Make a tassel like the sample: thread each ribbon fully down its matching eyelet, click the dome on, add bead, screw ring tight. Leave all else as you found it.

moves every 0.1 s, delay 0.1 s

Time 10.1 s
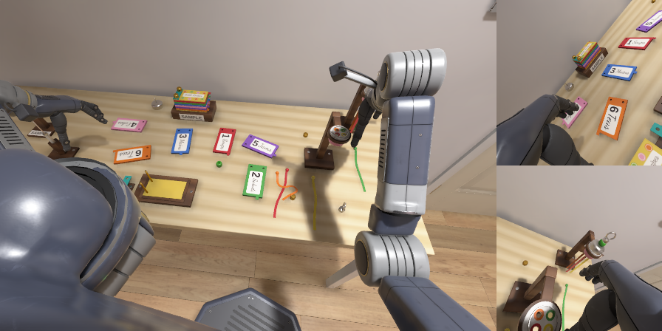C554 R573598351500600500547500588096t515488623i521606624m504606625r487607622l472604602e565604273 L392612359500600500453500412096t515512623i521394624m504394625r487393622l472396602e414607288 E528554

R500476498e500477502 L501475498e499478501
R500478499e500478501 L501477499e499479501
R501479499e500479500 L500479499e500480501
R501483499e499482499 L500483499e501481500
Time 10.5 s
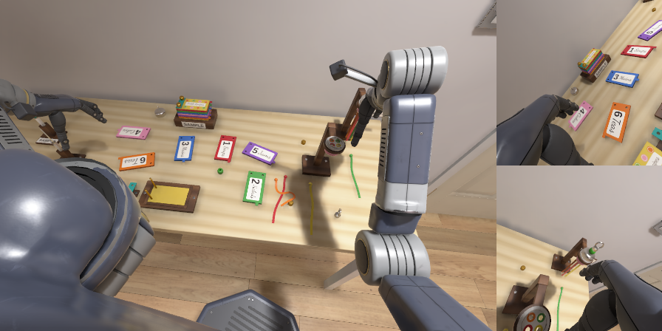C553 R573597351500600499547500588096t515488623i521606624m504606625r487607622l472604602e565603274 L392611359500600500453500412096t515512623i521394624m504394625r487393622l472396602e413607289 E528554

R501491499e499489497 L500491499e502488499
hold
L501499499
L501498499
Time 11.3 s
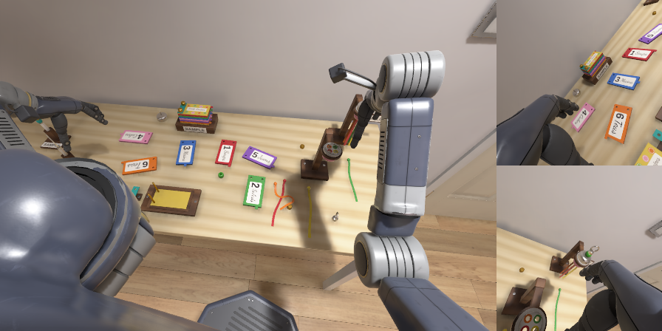C553 R573599351500600500547500588096t515488623i521606624m504606625r487607622l472604602e565603273 L392613359500600500453500412096t515512623i521394624m504394625r487393622l472396602e414606288 E528554

Li496500500m500547483r501546492l502524507
Li495500500m502555459r502561468l506556494
Lm503537455r502548450l507560465
Li498500500m502514469r502520459l504536454
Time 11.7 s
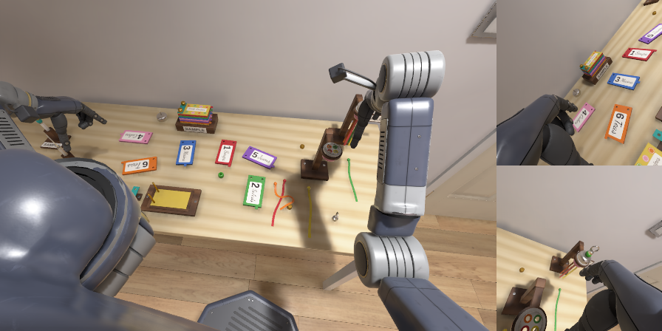C553 R573599351500600500547500588096t515488623i521606624m504606625r487607622l472604602e565603273 L392613359500600500453500412074t515512623i517395624m505450596r488451601l476441604e414606288 E528554

Ll501507468
Lm500501496l500499486
Lr500499495l501499495
Rm500497500 Lm500500499
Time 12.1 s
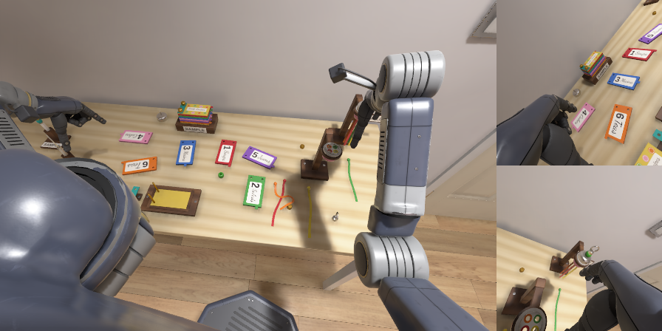C553 R573599351500600500547500588096t515488623i521606624m504606625r487607622l472604602e565603273 L392613359500600500453500412072t515512623i515395624m506457575r490461570l479461561e414606288 E528554

Ri498500500m500480498r500487501l500497502 Lr500500498l500500499
Ri496500500m501453483r500460494l502476507 Lr500500499
Ri495500500m502445459r502440468l506444494 Lr500500499
Rm502462455r503451451l507440465
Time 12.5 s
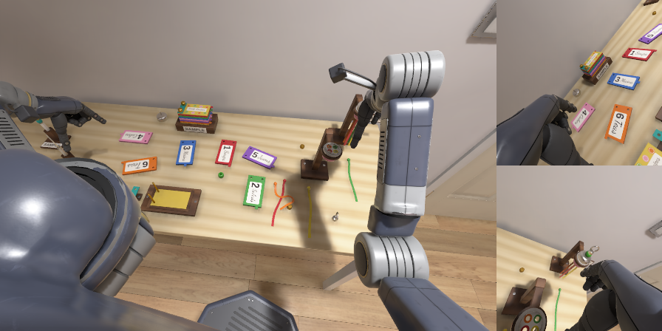C553 R573599351500600500547500588084t515488623i518605624m505568615r487576619l473587609e565603273 L392613359500600500453500412072t515512623i515394624m506457574r490460567l479461560e414606288 E528554

Ri498500500m501486469r503478455l504464454
Rl501493468
Rm500500496r500500492l500501486
Rt500501500i500498500r500500497l501501495 Lt500498500i500501500
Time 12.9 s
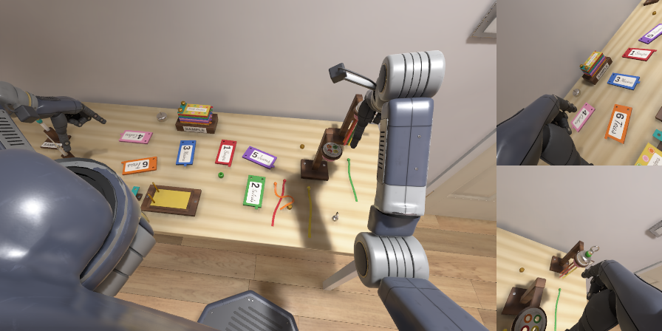C553 R573599351500600500547500588071t515488623i515605624m506544575r490540568l478539564e565603273 L392613359500600500453500412072t515512623i515394624m506457574r490460566l478461560e414606288 E528554

R500495497t500510501i500490501 L508497496500502500500t500490501i500509501
R498489495t500514501i500487501 L519495493500505500500t500487501i500512501
R497482493t500514499i500485494 L532492490500509500500t500487498i500515495
R496477490t500512493i500486487 L542489488500513500500t500488492i500514488
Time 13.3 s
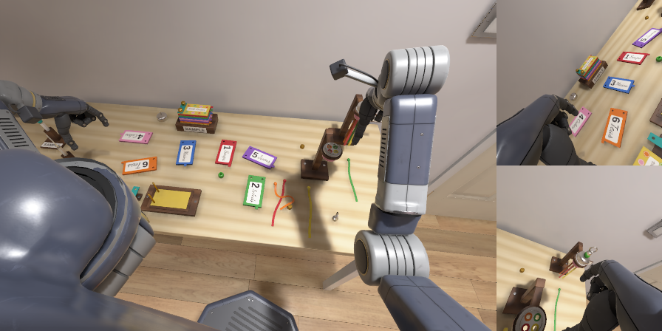C553 R573596350500600500547500588054t515499624i515593625m506544574r490540566l479539560e565602273 L398612357500600500448500414055t515501624i515406625m506457574r490460566l478461560e415607288 E528554

R496477490t500513485i500487484 L548488486500514500500t501486484i501514484e507507499
R497482492t501510485i501490489 L550488485500515500500t501490485i501511488e502504495
R498489495t501510489i501490495 L550487485500515499500t501489490i501510494e499501495
Rt501511495i501491499 L550487485500515499500t501489497i501509499e497499496
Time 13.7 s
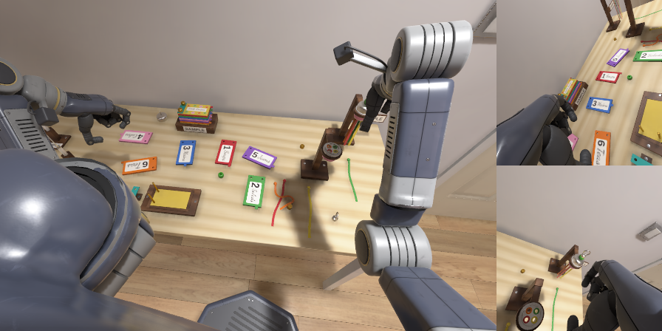C553 R571587346500600500547500588029t516515609i516575608m506544574r490540566l479539560e565598276 L419607351499600500431500428029t517485608i516424608m506457574r490460566l478461560e418610287 E528554

Rt501510498i501495500 L550488485500514499500t501489499i501505500e496497498
Rt501509500i501495500 L550488486500514499500t500492500i500505500e496496502
Rt500500499i501495498m500500499r500500499l500500499 L550487486500515499500t499501500i500501500e493492504
Rt499493500i500499500m501500500r499500500 L549487486500515499500t500497498i502510496m500500498r500500498l500500498e487485503
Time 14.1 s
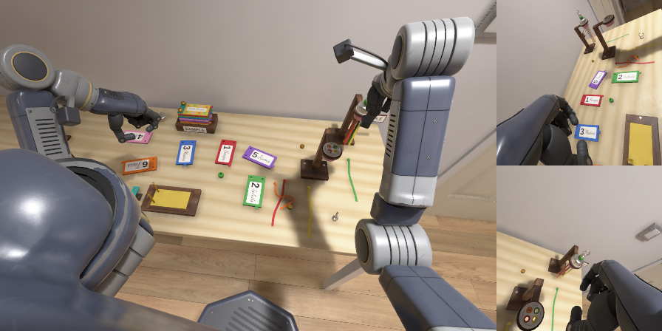C553 R571587346500600500547500588013t517527606i518567608m506544574r490540566l479539560e564597277 L441601345500600500416500445013t517473607i517432608m506457574r490460566l478461560e416610286 E528554

Rt500499500i500499500m500500501 L549487485500515499500t500501500i500502500m500499500r500500499l501500500e483480504
Rm500500501 L550487485500514499500t501497500m500500501e482475509
L550487485500514499500t501490496i501508497m500500499r500499499l500500499e486474516
Rt501504500r501500500 L550488486500515499500t500501500i500499501m500500499r500499500l500500499e492474522
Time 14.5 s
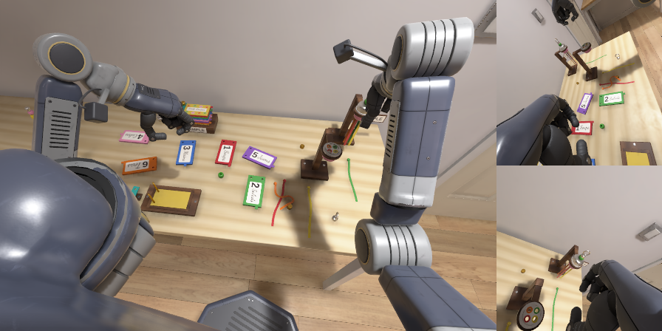C553 R571587346500600500547500588014t517525606i518565607m506544575r489540566l479539559e564597277 L463596339499600500406499465011t517472606i518436607m506456574r490460565l479461559e410601289 E528554

Rt501511496i502489495m500500498r501500498l500500499 L551488486500515499500t500502501m500500501r500500501l500500501e501478529
Rt499500500i500500501m500500499r500500499 L551487486500514499500l500500501e511482536
Rt499499501r500500501l500500501 L550487486500514499500e517484539
Rt500497502m500500501 L549488485500514499500e523483539
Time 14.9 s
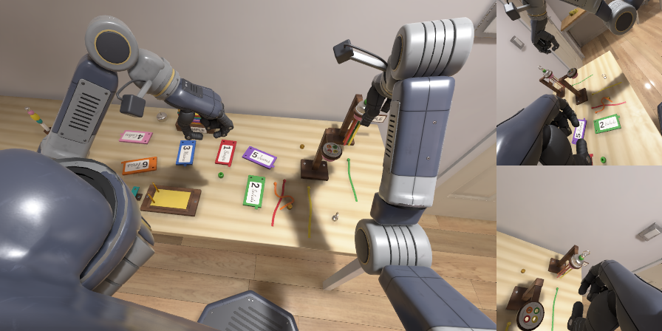C553 R571587346500600500547500588007t517531605i518562607m506544573r490540565l478539559e564597277 L485591334500600500401500488010t517471606i518435608m506457574r490460566l479461559e410591301 E528554

Rr500500501 L541490487500512499500e522486532
L531492490500509500500
L518495494500505499500
L506497497
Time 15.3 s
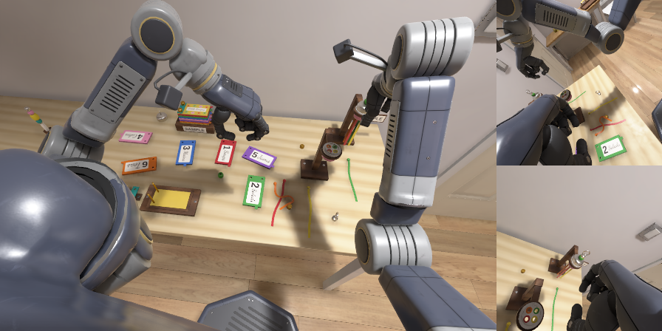C553 R570587346500600500547500588010t518529607i518565608m506543574r490540566l478539560e564597277 L501587329499600500400499505011t517471606i518435608m506457575r490460566l478461559e418585316 E528554

hold
hold
hold
hold
hold
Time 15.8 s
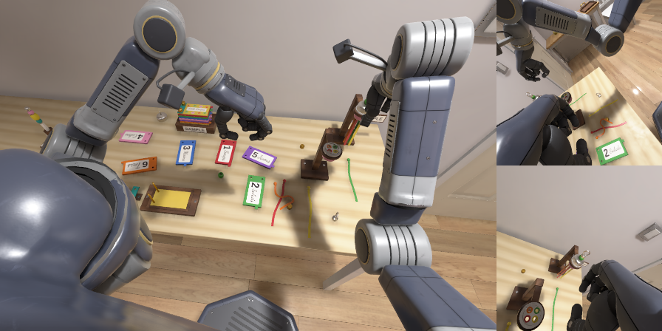C553 R570587346500600500547500588010t518529607i518565608m506543574r490540566l478539560e564597277 L502587329500600500400500505011t517471606i518435608m506457575r490460566l478461559e419584317 E528554

R502499497 L501499498
hold
hold
hold
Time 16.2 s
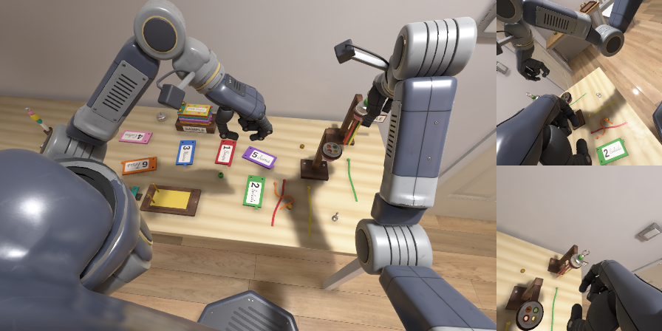C553 R571587346500600500547500588010t518529607i518565608m506543574r490540566l478539560e564597277 L502587329500600500400500505011t517471606i518435608m506457575r490460566l478461559e419584317 E528554

hold
R502498499501499500500
R506496499501498500500e508498500
R510494498501496499500e514497499
R514493497502495499500e517497499
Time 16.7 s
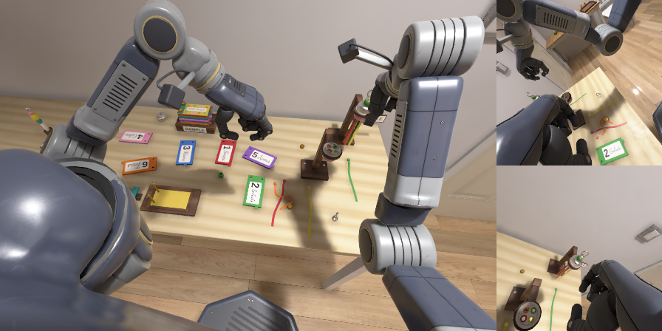C553 R573586346501600500545499589010t518529607i518565608m506543574r490540566l478539560e566597277 L502587329500600500400500505011t517471606i518435608m506457575r490460566l478461559e420584317 E528554

R517491496502494499500e521497498
R519490495502492498500e525495497
R522489494502491497500e528494494
R524488492502490497500e532494492
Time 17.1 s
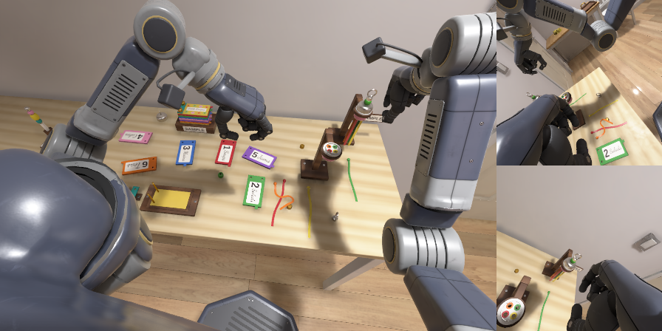C553 R580582345504600503535496594010t518529607i518565608m506543574r490540566l478539560e575596276 L502587329500600500400500505011t517471606i518435608m506457575r490460566l478461559e419584317 E528554

R526488489502489497500e535494489
R527490486502488496500e537494485
R528490483501487495500e538493481
R528492479500486494500e539492477
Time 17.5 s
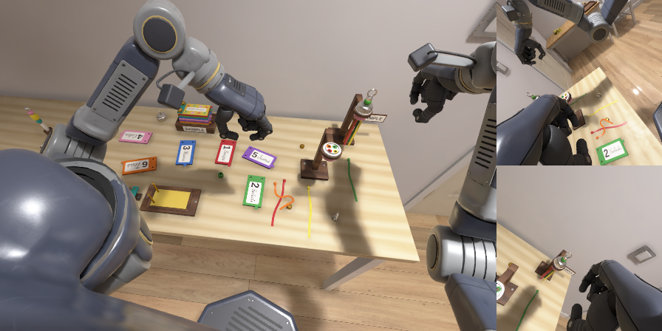C553 R592577340509599507517492598010t518529607i518565608m506543574r490540566l478539560e590593271 L502587329500600500400500505011t517471606i518435608m506457575r490460566l478461559e419584317 E528554

R527494475500486494500e539492472
R526496472499486495500e538491468
R524499469498485495500e536490464
R522501466497485495500e534490460
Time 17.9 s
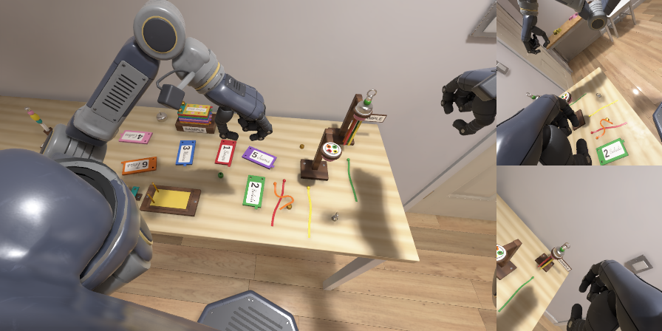C553 R604575330516598508495492600010t518529607i518565608m506543574r490540566l478539560e608589258 L502587329500600500400500505011t517471606i518435608m506457575r490460566l478461559e419585317 E528554

R520503464496486496500e530490457
R518506461495486498500e526490455
R514508460495486499500e522490453
R511509459495487500500e517491452
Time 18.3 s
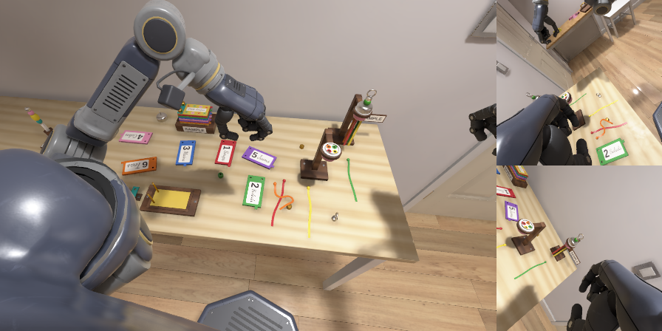C553 R613577314521598506473499596010t518529607i518565608m506543574r490540566l478539560e621585239 L502587329500600500400500505011t517471606i518435608m506457575r490460566l478461559e419585317 E528554

R508509458495488502500e513490452
R505510459495489503500e509491453
R502509460496489504500e505491455
R500508462496490505500e502490458
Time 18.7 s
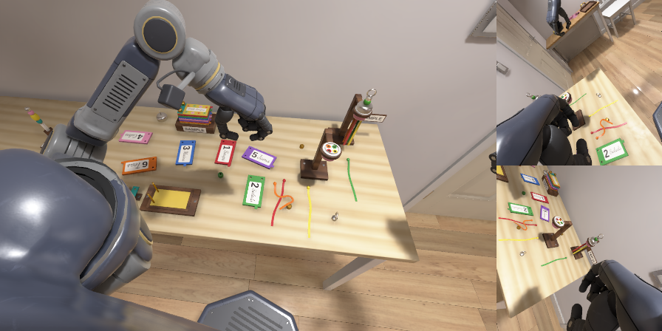C553 R616582295518598503455505589010t518529607i518565608m506543574r490540566l478539560e627581218 L502587329500600500400500505011t517471606i518435608m506457575r490460566l478461559e419585317 E528554

R498507465497492506500e498493461
R496506468498494506500e496493465
R495505471498495506500e495494469
R495503475498495506500e495495473
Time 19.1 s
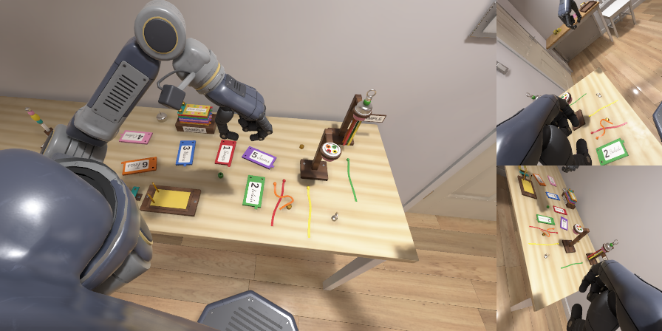C553 R615586280509600501445504583010t518529607i518565608m506543574r490540566l478539560e627578199 L502587329500600500400500505011t517471606i518435608m506457575r490460566l478461559e419585317 E528554

R495502479499496505500e495494478
R495502484500497504500e495496482
R496501488500498504500e496497488
R497500492e498498493
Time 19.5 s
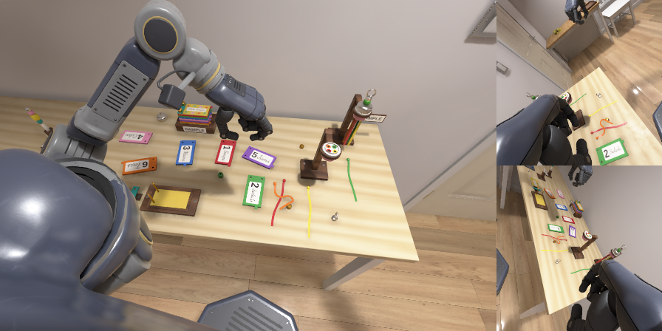C553 R613587272502600500440501580010t518529607i518565608m506543574r490540566l478539560e624576189 L502587329500600500400500505011t517471606i518435608m506457575r490460566l478461559e419585317 E528554

R499500496e499500496
R499500498
hold
hold
hold
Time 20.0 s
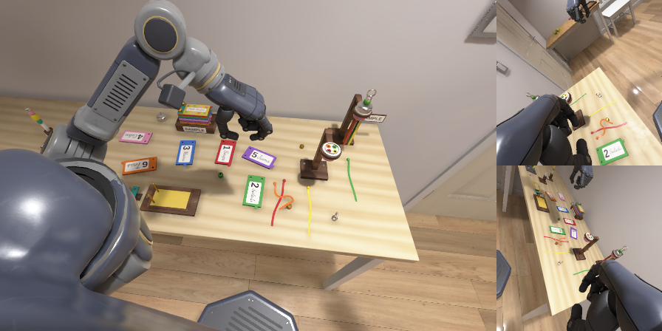C553 R613587271500600500440500580010t518529607i518565608m506543574r490540566l478539560e623575186 L502587329500600500400500505011t517471606i518435608m506457575r490460566l478461559e419585317 E528554

hold
hold
R498499500
R497499500
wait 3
B502498503
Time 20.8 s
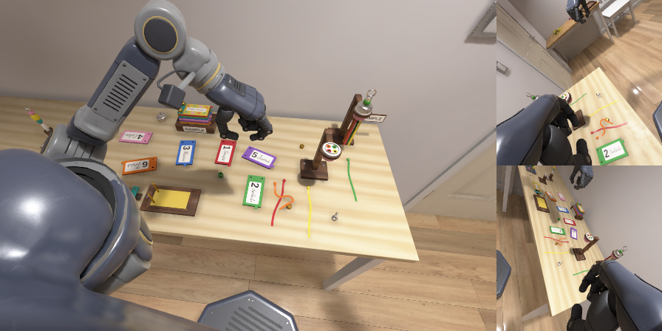C553 R612587271500600500440500580010t518529607i518565608m506543574r490540566l478539560e624575187 L502587329500600500400500505011t517471606i518435608m506457575r490460566l478461559e419585317 E528554

B507493514
B514485531
B522478546
B528473557
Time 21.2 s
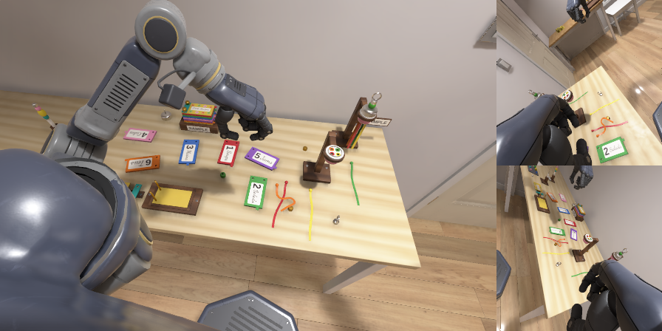C553 R613586271501600500440500580010t518529607i518565608m506543574r490540566l478539560e625575187 L503587329501600500400501505011t517471606i518435608m506457575r490460566l478461559e421585318 E528554

B531470563
B532469565
B530471561
R497498499500500500500 B526475553
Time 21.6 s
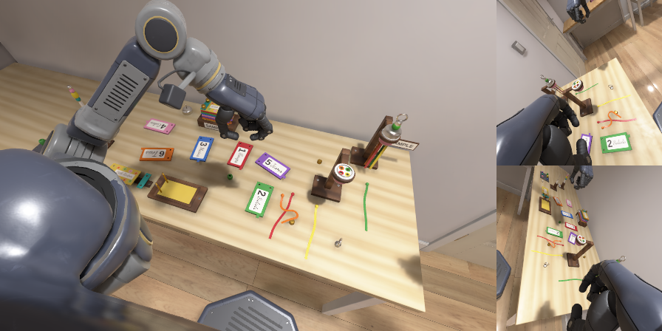C553 R612587271500600500440500580010t518529607i518565608m506543574r490540566l478539560e623575187 L502587329500600500400500505011t517471606i518435608m506457575r490460566l478461559e419585318 E528554

R497498499 B520481541
B512488526
hold
hold
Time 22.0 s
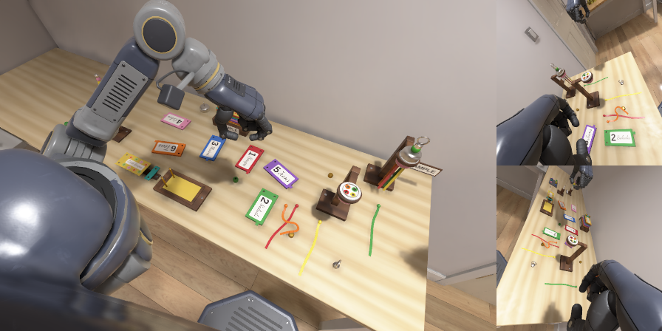C553 R612587271500600500440500580010t518529607i518565608m506543574r490540566l478539560e622575186 L501587329500600500400500505011t517471606i518435608m506457575r490460566l478461559e418585317 E528554

hold
hold
hold
hold
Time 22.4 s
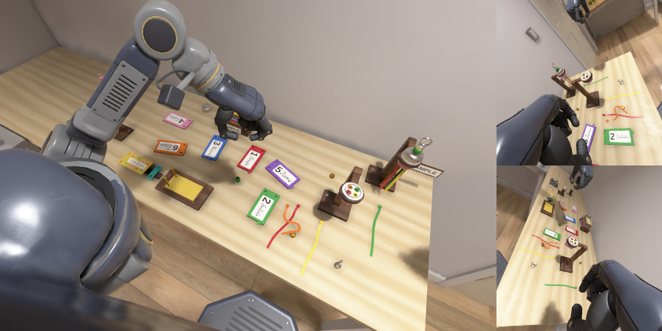C553 R612586271500600500440500580010t518529607i518565608m506543574r490540566l478539560e624575187 L502587329501600500400501505011t517471606i518435608m506457575r490460566l478461559e420585318 E528554

hold
hold
R498499498
hold
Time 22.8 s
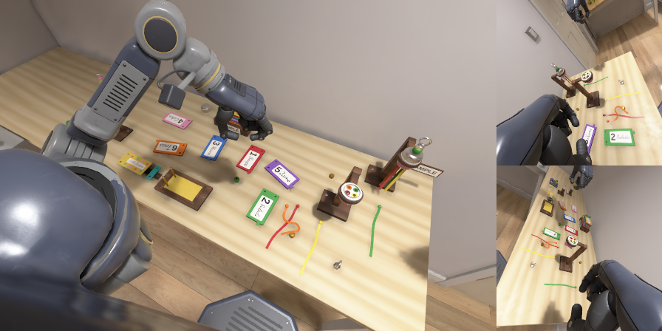C553 R612587271500600500440500580010t518529607i518565608m506543574r490540566l478539560e623575187 L502587329500600500400500505011t517471606i518435608m506457575r490460566l478461559e419585317 E528554

E497500
E479497
E449492
E421488
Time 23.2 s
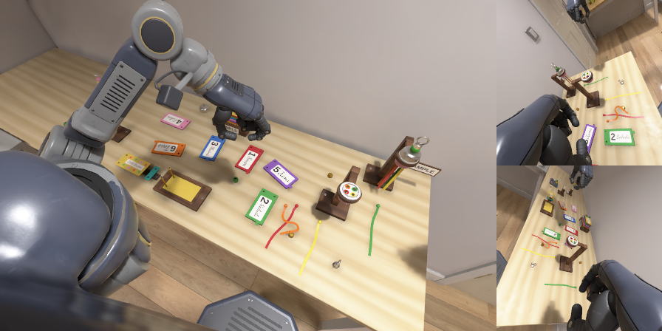C553 R611587273500600500438500578010t518529607i518565608m506543574r490540566l478539560e624575190 L500587329500600500400500502011t517471606i518435608m506457575r490460566l478461559e417585315 E527553

E407486
E414487
E441491
hold
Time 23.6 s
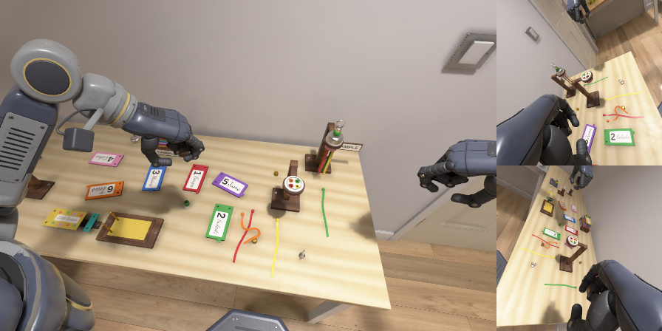C550 R589588307500600500414500551010t518529607i518565608m506543574r490540566l478539560e631576233 L465588320500600500406500467011t517471606i518435608m506457575r490460566l478461559e392586278 E506550

hold
hold
hold
hold
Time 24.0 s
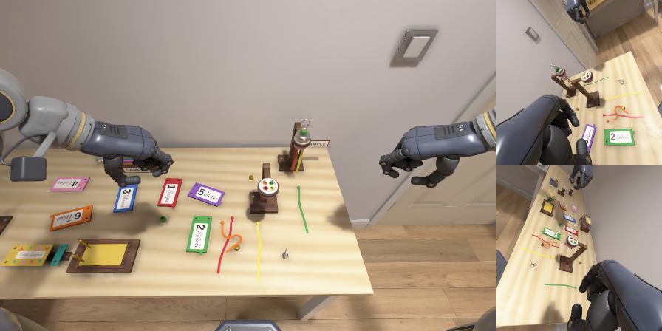C549 R580588315500600500409500542010t518529607i518565608m506543574r490540566l478539560e629577247 L455588315500600500410500457011t517471606i518435608m506457575r490460566l478461559e387586266 E500549

hold
R496509505500498500500
R492520512500496500500
R487532520500494500500
R483542526500493500500e491517521
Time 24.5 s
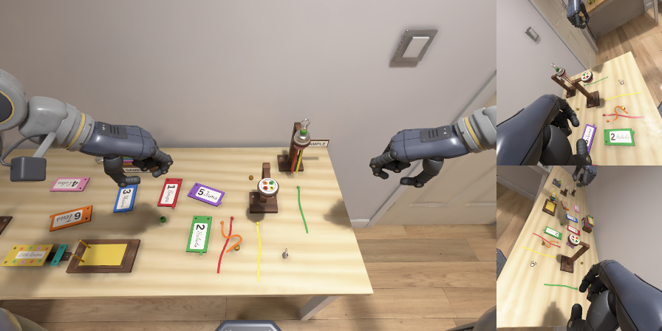C549 R577595320500600500408500538010t518529607i518565608m506543574r490540566l478539560e628579249 L455588315500600500410500457011t517471606i518435608m506457575r490460566l478461559e387586266 E500549

R481547529501492500500e489517523
R481547529501491500500e486517526
R481547529501491500500e484516528
R481548529501491500500e483515528
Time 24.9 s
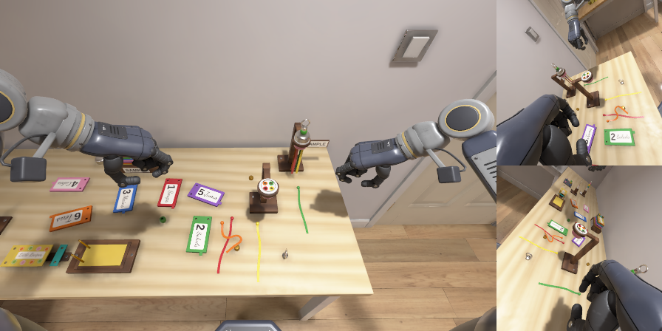C549 R569616332500600499403500525010t518529607i518565608m506543574r490540566l478539560e623587260 L455589315500600500410500457011t517471606i518435608m506457575r490460566l478461559e387586265 E500549

R481548529501492500500e480514529
R481547529501492500500e478512531
R482547529501491500500e476509532
R483544527501492500500
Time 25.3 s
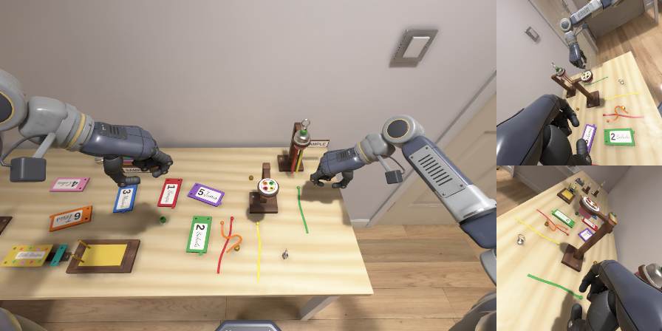C549 R560638346500600499401500512010t518529607i518565608m506543574r490540566l478539560e614593273 L455588315500600500410500457011t517471606i518435608m506457575r490460566l478461559e387586265 E500549

R486534521501494500500
R490523514501496500500
R495512507501498500500
hold
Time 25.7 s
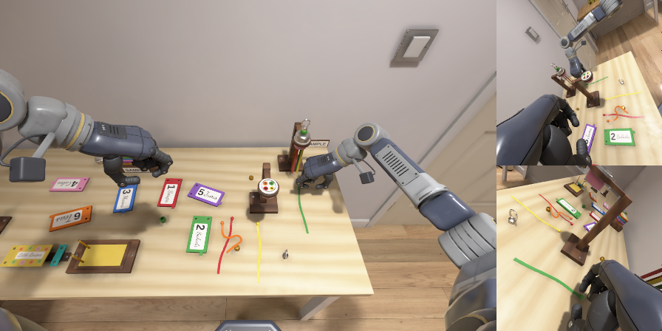C549 R555652354500600500400500503010t518529607i518565608m506543574r490540566l478539560e605596284 L455588315500600500410500457011t517471606i518435608m506457575r490460566l478461559e388586265 E500549

hold
hold
hold
hold
hold
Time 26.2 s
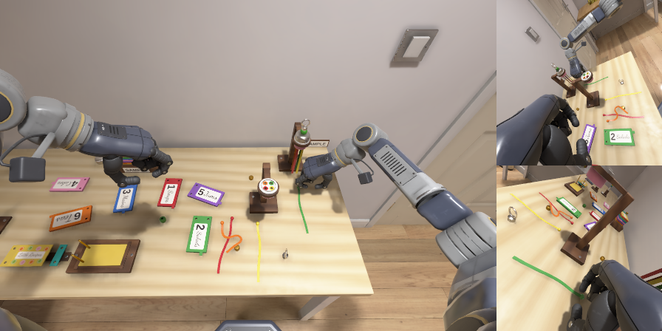C549 R555652355500600500400500503010t518529607i518565608m506543574r490540566l478539560e604596284 L455588315500600500410500457011t517471606i518435608m506457575r490460566l478461559e388586265 E500549

hold
R501499499
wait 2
R500499500
R497502502
R493508506
R489513510
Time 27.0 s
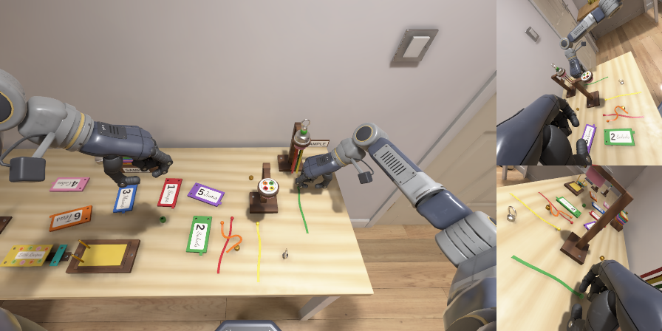C549 R555652355500600500400500503010t518529607i518565608m506543574r490540566l478539560e603596285 L455588315500600500410500457011t517471606i518435608m506457575r490460566l478461559e388586265 E500549

R486515513
R487516512
R491515508
R495513505
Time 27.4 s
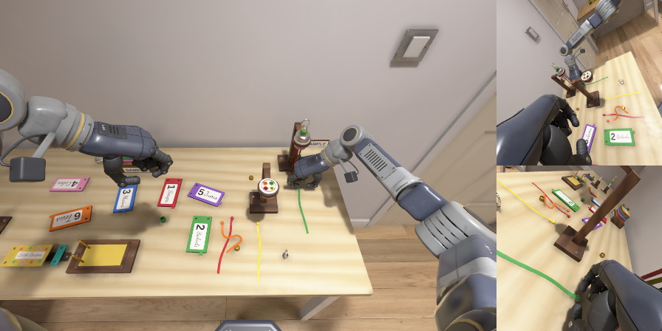C549 R549659361500600500400500503010t518529607i518565608m506543574r490540566l478539560e596597291 L455588315500600500410500457011t517471606i518435608m506457575r490460566l478461559e388586265 E500549

R497512502
R499509500
hold
R501504499
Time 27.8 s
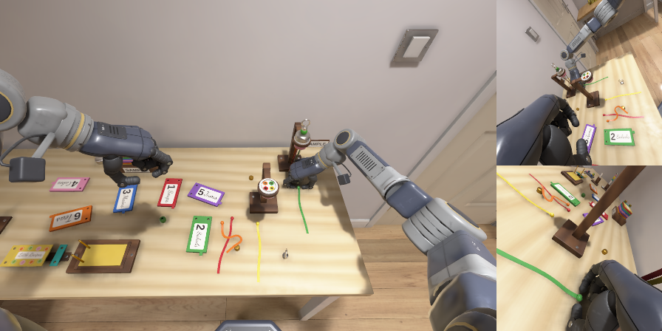C549 R548664363500600500400500503010t518529606i518565607m506543574r490540566l478539560e592598293 L455588315500600500410500457011t517471606i518435608m506457575r490460566l478461559e388586265 E500549

Ri499501501
Rt499499501
R501503499
R501502498
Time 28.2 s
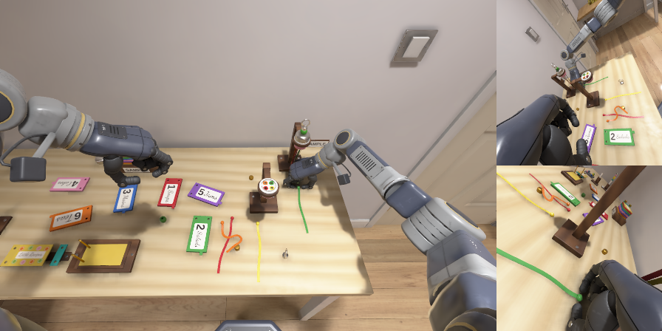C549 R548664363500600500400500503009t518529606i518564607m506543574r490540566l478539560e592598293 L455588315500600500410500457011t517471606i518435608m506457575r490460566l478461559e388586266 E500549

R501501498t500504501i500496501
hold
Rt500504500i500495500
Rt500503500i501495500
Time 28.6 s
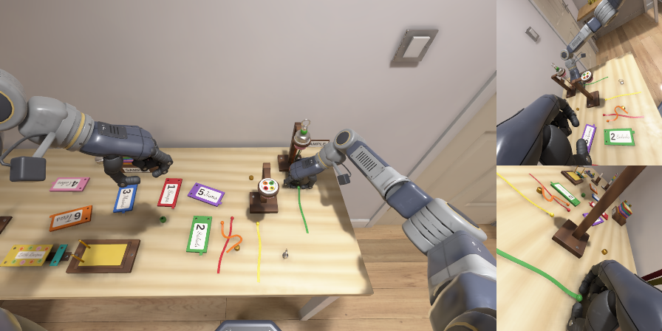C549 R548664363500600500400500503006t517532607i518562608m506543574r490540566l478539560e593598293 L455588315500600500410500457011t517471606i518435608m506457575r490460566l478461559e388586265 E500549

Ri501495500
Rt500502500
Rt500498500i499500500
Rt500501499i500499499m500500499r500500498l501500499
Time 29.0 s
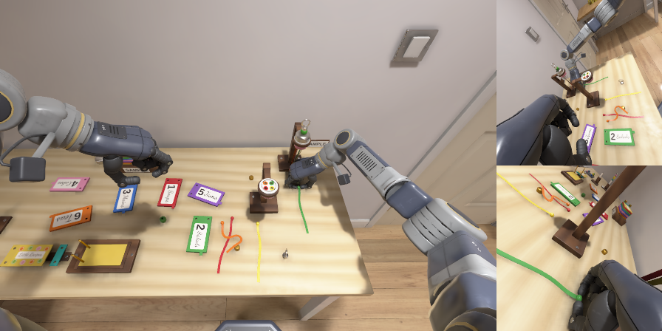C549 R548664363500600500400500503001t517534607i519557608m506543574r490540566l478539560e593598293 L455588315500600500410500457011t517471606i518435608m506457575r490460566l478461559e388586265 E500549

Rt500502498i500498499m500500497r500500497l501500497
Ri501497499r500500497
Rt501503499m500500497r500500497l501500497
Rm500500497r500500497
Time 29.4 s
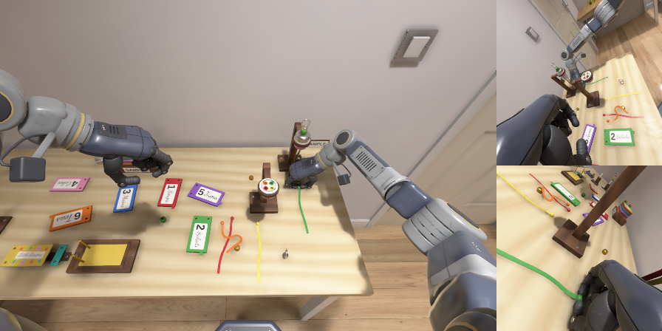C549 R548664362500600500400500503001t517535605i519557607m506544572r490540564l479539558e593598292 L455588315500600500410500457011t517471606i518435608m506457575r490460566l478461559e388586265 E500549

Ri500497500m500500497r500500497l500500498
Rm500500497r500500497l500500498
Rm500500497l500500498
R502499497t500503499i500497499m500500497r500501498l500501498e503496501
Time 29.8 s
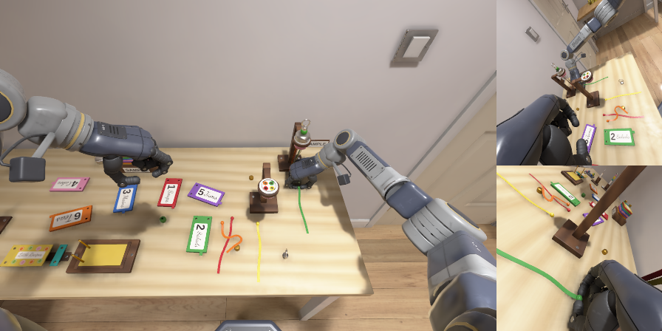C549 R547664362500600500400500503000t518535606i519556607m506544568r490540560l479539555e593598293 L455588315500600500410500457011t517471606i518435608m506457575r490460566l478461559e388586265 E500549

R504497496
R506492495
R508486491t500504499m500501499r499501499l500501499
R511479488
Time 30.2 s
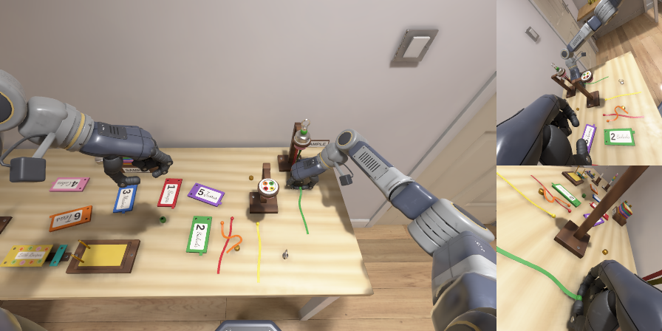C549 R549663361500600500400500503000t518535606i519556607m507544565r490541558l479540553e595597291 L455589315500600500410500457011t517471606i518435608m506457575r490460566l478461559e388586265 E500549

R512473486
R512467487
R511462488
R509458491e515484497
